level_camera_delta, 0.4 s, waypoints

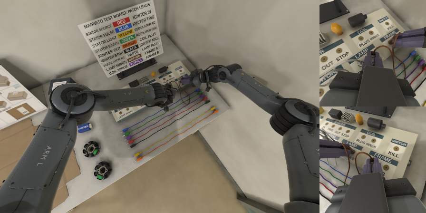R 148 673 473, -68 67 30, 41 0 91, 11. L 58 673 422, 18 67 72, 97 0 -25, 11. Base. Head -3 66. Camera 737, 0 92 40, 100 0 0

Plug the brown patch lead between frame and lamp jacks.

R500501499500500501515 L500501499500500500511 B500500500 E499500
